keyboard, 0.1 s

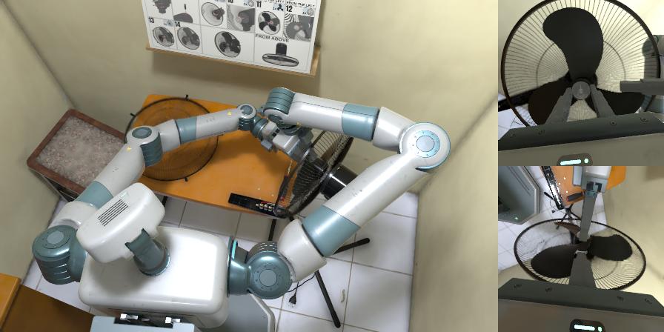R 145 1162 596, 37 93 -5, 63 -22 74, 0. L 149 1270 625, 77 2 -64, -10 -98 -15, 45. Base. Camera 2259, -3 90 44, 100 3 0

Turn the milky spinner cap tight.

L> x4
